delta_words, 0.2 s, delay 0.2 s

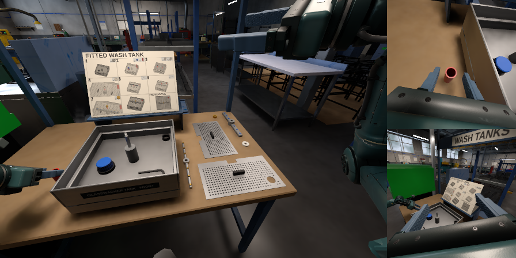R 85 -3 313, -81 7 59, 55 -28 79, 110. L -481 390 316, 6 71 70, 100 1 -9, 54. Base. Head -10 34. Camera 494, 0 56 83, 100 0 0

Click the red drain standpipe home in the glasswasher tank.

R right 0 L right 2 down 19 away 9 tipaway 0 B500500500
